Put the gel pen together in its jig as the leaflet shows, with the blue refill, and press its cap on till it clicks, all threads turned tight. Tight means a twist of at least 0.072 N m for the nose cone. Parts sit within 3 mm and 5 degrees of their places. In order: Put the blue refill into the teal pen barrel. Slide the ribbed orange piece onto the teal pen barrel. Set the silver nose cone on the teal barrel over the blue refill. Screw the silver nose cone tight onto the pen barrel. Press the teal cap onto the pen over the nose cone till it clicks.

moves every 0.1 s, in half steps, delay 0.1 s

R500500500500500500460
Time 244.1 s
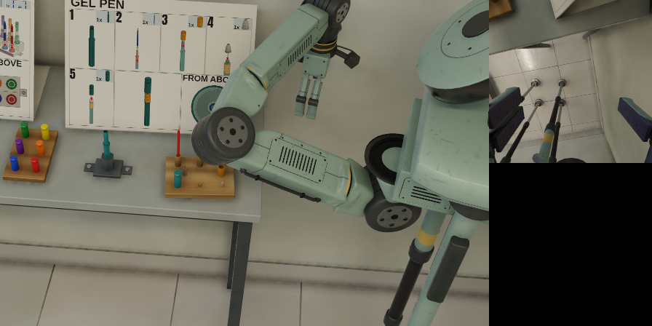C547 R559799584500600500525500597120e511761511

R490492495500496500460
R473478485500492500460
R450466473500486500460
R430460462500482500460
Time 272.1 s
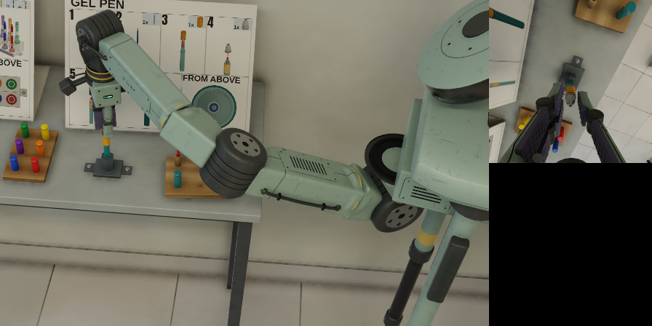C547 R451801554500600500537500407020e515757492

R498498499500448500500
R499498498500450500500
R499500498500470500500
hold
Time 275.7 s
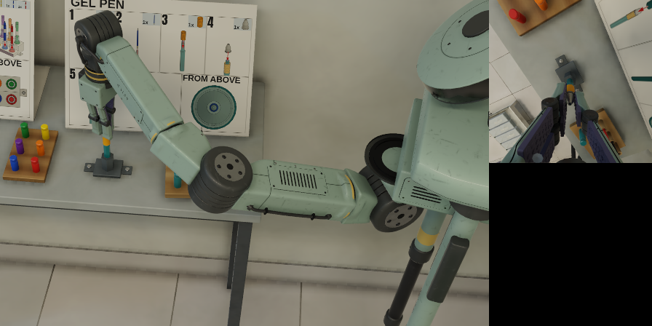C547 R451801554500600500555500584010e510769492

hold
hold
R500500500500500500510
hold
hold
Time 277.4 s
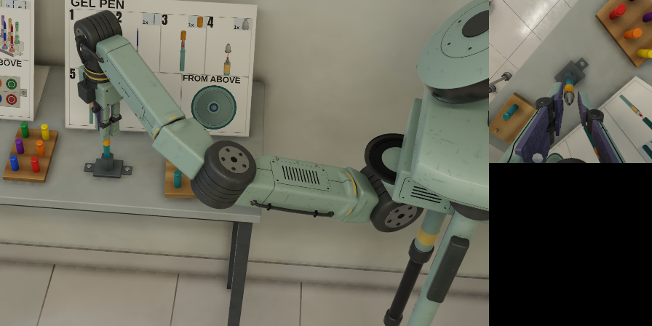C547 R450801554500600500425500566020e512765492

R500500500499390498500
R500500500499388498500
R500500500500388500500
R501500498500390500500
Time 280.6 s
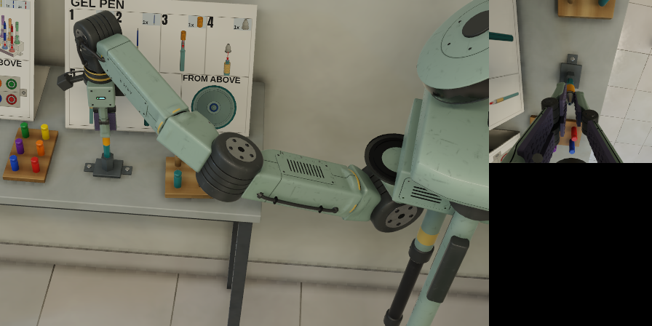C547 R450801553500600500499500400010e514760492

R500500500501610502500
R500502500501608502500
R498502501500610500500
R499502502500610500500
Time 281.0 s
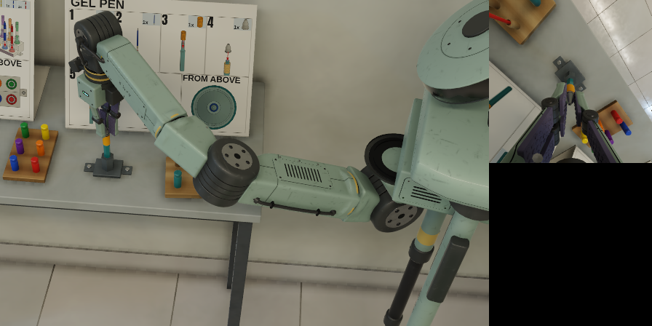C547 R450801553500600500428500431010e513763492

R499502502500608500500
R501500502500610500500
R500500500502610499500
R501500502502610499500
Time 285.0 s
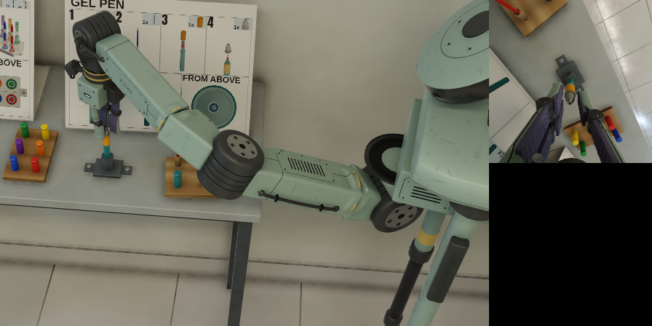C547 R450801553500600500457500410020e514759493

R500500500500386500500e501498498
R500498500500386500500
R500500500500386500500e498504499
R502500499500386500500e498506499
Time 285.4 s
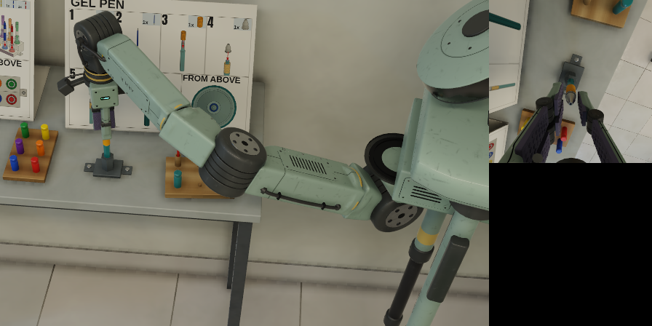C547 R451801553500600500537500407020e515757492

R500500500499386498500
R500500500499386498500e501498502
R501498502500386500500e498502501
R501500502500386500500
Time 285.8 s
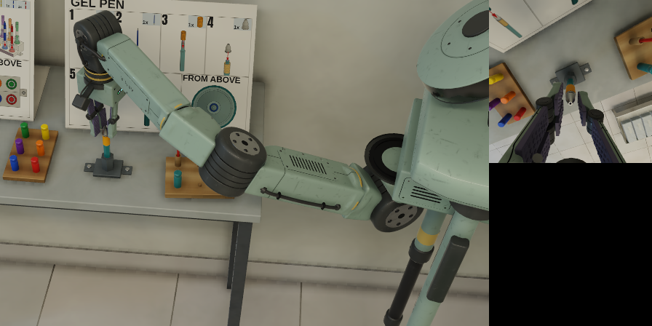C547 R451801553500600500593500464020e515757493

R500500500500386500500
R500500500500396500500
R500500500500430500500
hold
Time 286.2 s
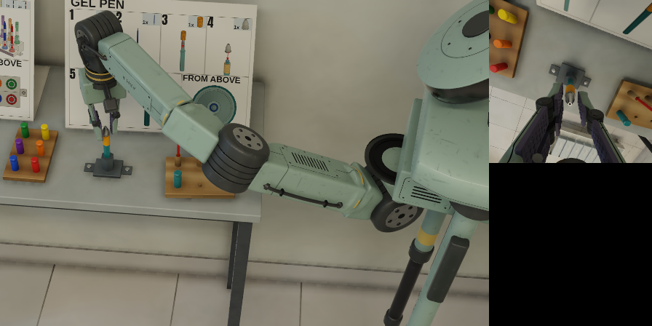C547 R451801553500600500592500539020e516755493

hold
hold
R500500500500500500480
hold
hold
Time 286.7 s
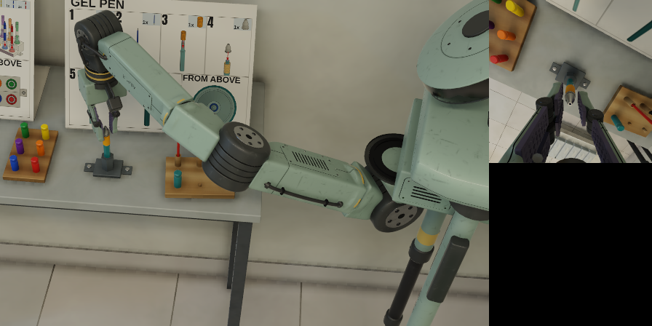C547 R451801553500600500590500544019e516754493

hold
hold
hold
R500500500500524500500
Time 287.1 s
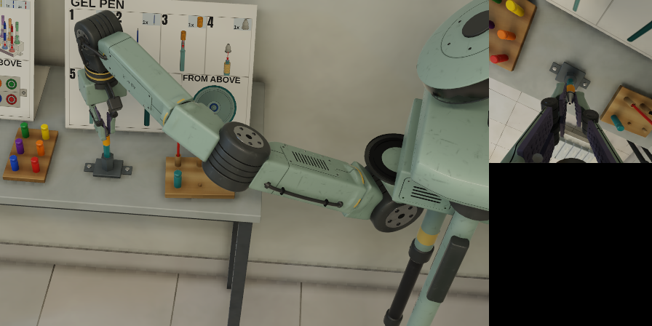C547 R451801553500600500590500544010e516754493

R500502500500568500500
R500502500500602500500
R500502500500616500500
R499502498500616500500
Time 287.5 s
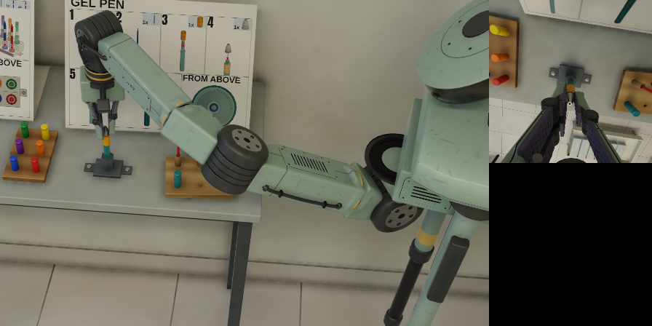C547 R451801553500600500600500505010e516756493

R499502498500614500500
R499502498500616500500
R500502500500616500500
R498502501500616500500
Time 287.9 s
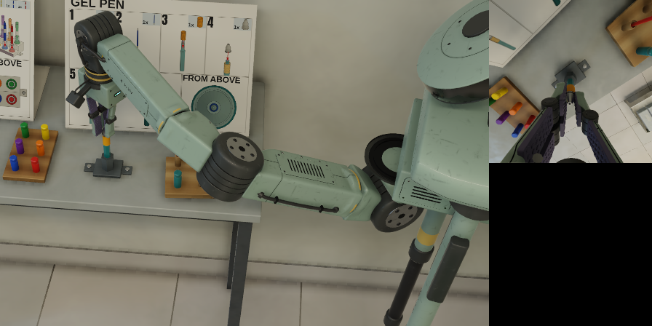C547 R451801553500600500571500429010e514760492

R498502501500614500500
R498502501500612500500
R500502500501614502500
R498502501501616502500
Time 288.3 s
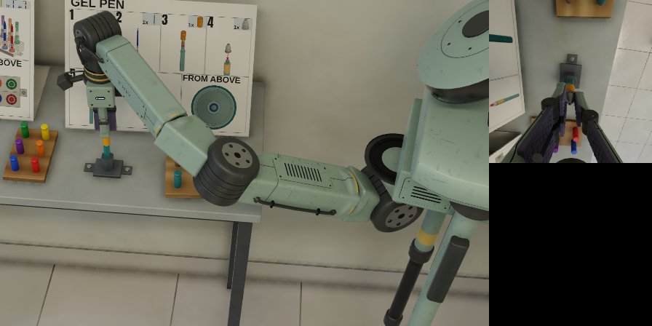C547 R450801553500600500496500400010e512763492

R498502501500616500500
R498502501500616500500
R499502502500614500500
R501502502501614502500
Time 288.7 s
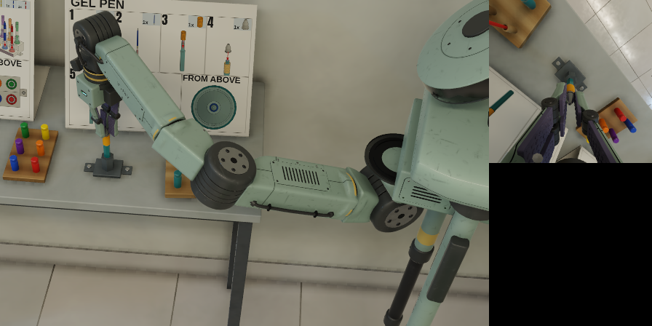C547 R450801553500600500423500436010e511766492

R501502502501616502500
R500502500500616500500
R499502502500614500500
R499502502500612500500e502500499
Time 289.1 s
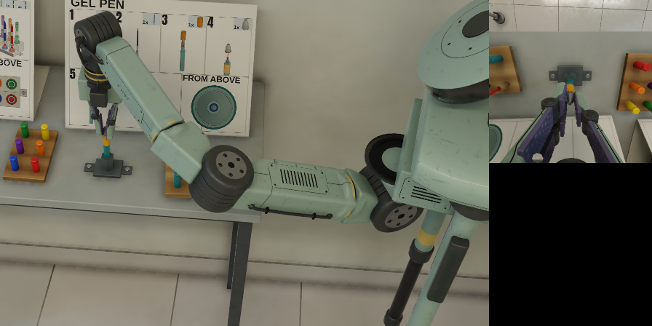C547 R450801553500600500401500514010e510768492

R501502502500614500500
R500502500501614502500
R500502500502616501500
R500502500500614500500
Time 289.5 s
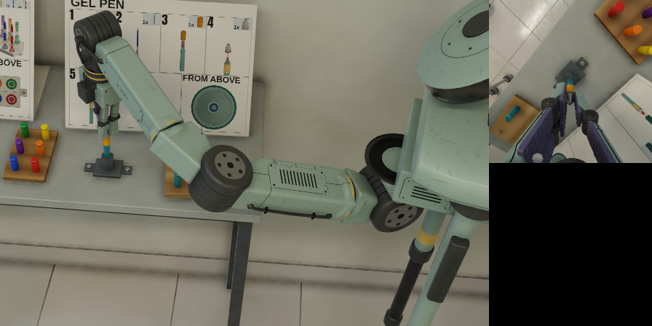C547 R450801554500600500442500582010e510769492

R501502502500618500500
R501502502500614500500
R500502500500614500500
R500502500500588500500
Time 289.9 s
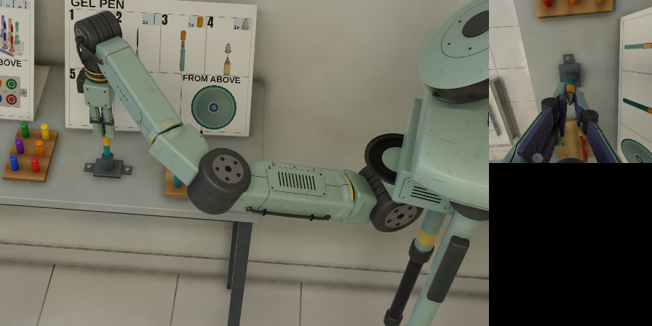C547 R451801554500600500522500598010e510771493

R500502500500546500500
hold
hold
R500502500500500500510
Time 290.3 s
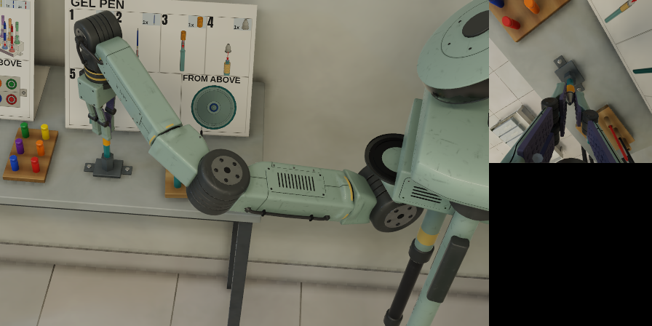C547 R451801554500600500559500581010e509771493

hold
hold
hold
R500498500501492502500e505490494
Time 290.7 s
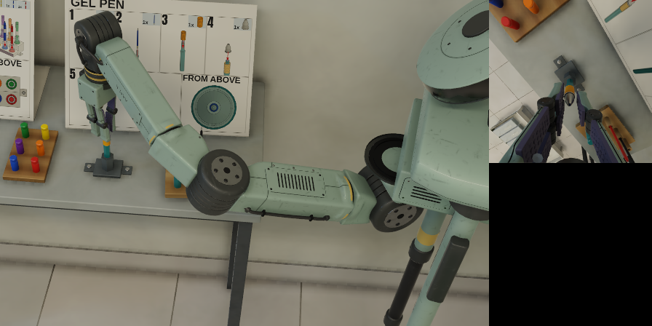C547 R451802554500600500559500581020e509771493

R500498500500454500500e511472495
R500498500500412500500
R498500501500388500500
R498500501502386499500
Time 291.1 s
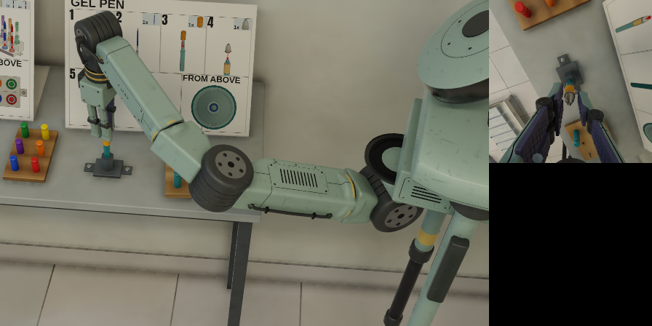C547 R451801554500600500530500595020e511767492

R500500500502386499500
R499498498500386500500
R498500501500386500500
R498500501500386500500
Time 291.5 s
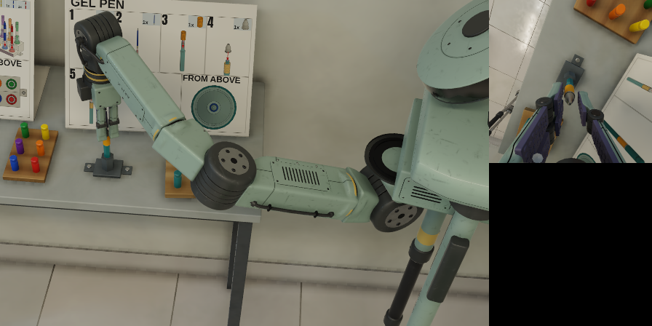C547 R450801554500600500450500587020e512765492

R499500498499386498500
R499500498500388500500
R500500500500388500500
R502500499500384500500
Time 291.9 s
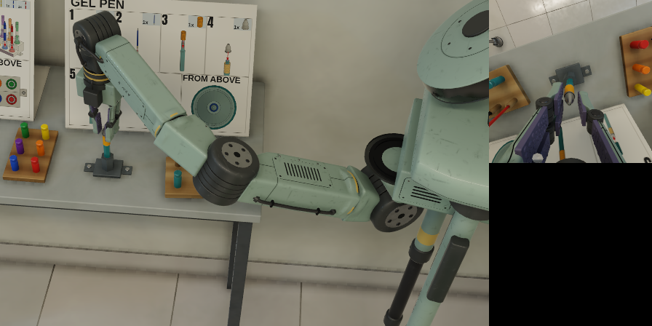C547 R450801553500600500403500523020e513763492

R499498498500384500500
R499500498500384500500
R500500500500386500500
R502500499500384500500
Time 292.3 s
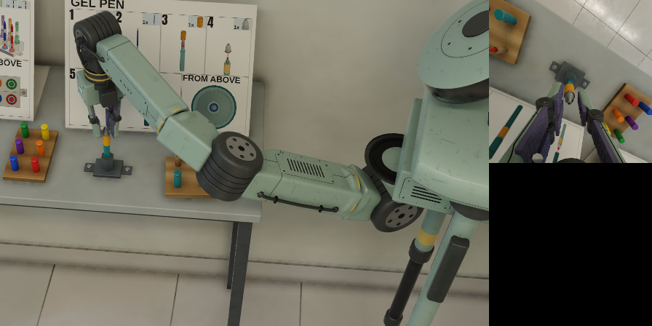C547 R450801553500600500417500444020e514759492

R502500499500386500500
R501500498502386499500e503494497
R500500500502386499500e497508497
R500500500499384498500e496510499
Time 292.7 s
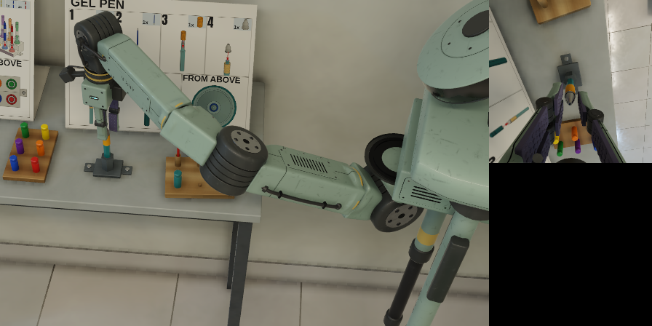C547 R451801553500600500485500401020e515756492

R501500502499386498500
R502500501500384500500e500498500
R502500499500386500500e499504498
R500500500500386500500
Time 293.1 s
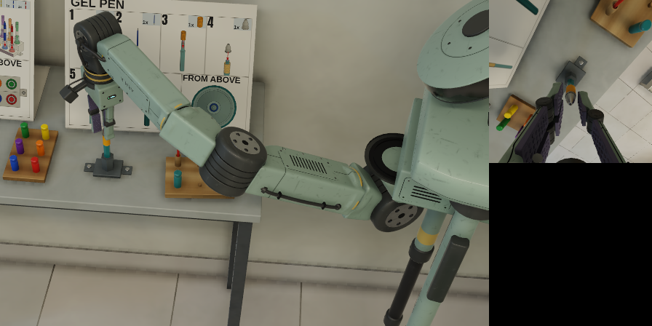C547 R451801553500600500563500423020e515757492

R500500500499386498500e498504501
R501498502499386498500
R498502501500384500500
R500500500500394500500e505488503
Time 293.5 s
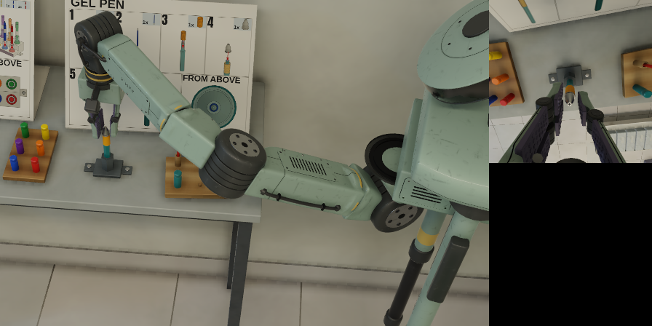C547 R451801553500600500600500495020e515757492

R500498500500430500500
R500500500
R500500500500496500500
hold
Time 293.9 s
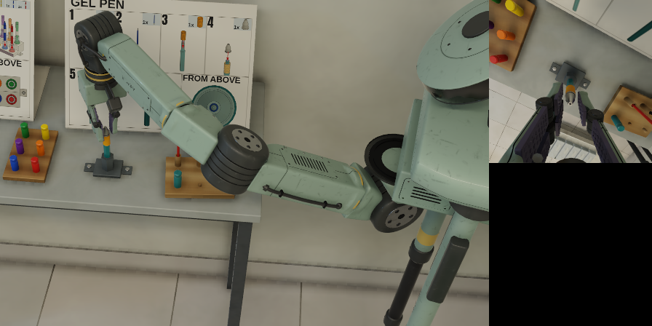C547 R451801553500600500590500544020e516756493

R500500500500500500480
hold
hold
hold
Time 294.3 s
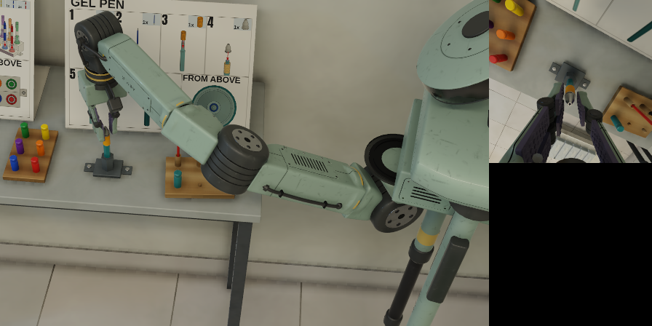C547 R451801554500600500590500544015e516756493

hold
hold
R500500500500508500500
R500500500500546500500
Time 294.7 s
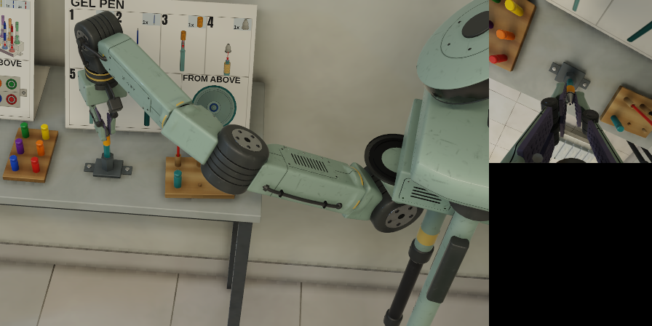C547 R451801554500600500590500544010e516756493

R500502500500586500500
R500502500500606500500
R499504498500612500500
R499504498500610500500
